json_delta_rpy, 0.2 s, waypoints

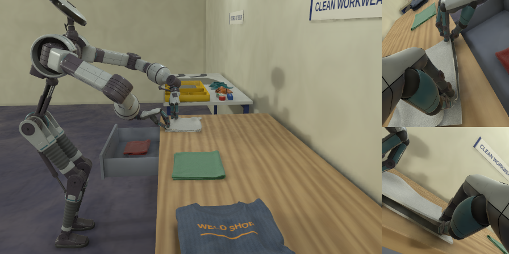R 670 -109 834, 68 -12 -72, 72 -8 69, 0, tips 20 45 155, 27 62 154, 6 61 155. L 720 96 834, 0 -3 -100, -11 99 -3, 0, tips 18 -44 153, 34 -60 154, 6 -66 155. Base. Camera 662 -2091 1417, 8 95 -29, 100 -8 0

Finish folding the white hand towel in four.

{"right": {"position": {"x": 1.1, "y": -0.9, "z": 3.0}, "rotation": {"roll": -0.1, "pitch": 0.1, "yaw": 0.0}, "thumb": {"thumb_x": 2.0, "thumb_y": 7.0, "thumb_z": -4.0}, "index": {"index_x": 2.0, "index_y": 4.0, "index_z": -1.0}, "middle": {"middle_x": -1.0, "middle_y": 9.0, "middle_z": -1.0}}, "left": {"position": {"x": 0.9, "y": 1.1, "z": 1.0}, "rotation": {"roll": 0.1, "pitch": 0.1, "yaw": -0.1}, "thumb": {"thumb_x": 5.0, "thumb_y": -4.0, "thumb_z": -2.0}, "index": {"index_x": -3.0, "index_y": -7.0, "index_z": 0.0}, "middle": {"middle_x": -1.0, "middle_y": -7.0, "middle_z": -1.0}}, "base": {"forward": -0.2, "left": -0.2, "turn_left": 0.0}}
